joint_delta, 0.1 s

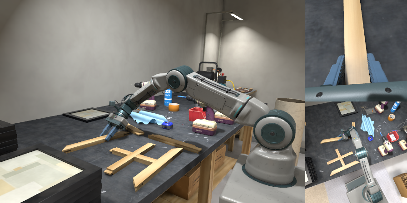R joints 3 64 -13 59 -116 -70 -117, 764 47 18, 18 70 -69, 97 -23 2, 38. Torso joints 555. Base. Camera 60 787 402, 50 -84 -20, -86 -52 3

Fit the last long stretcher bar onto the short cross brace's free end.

R499490498503498496505490 B500500500
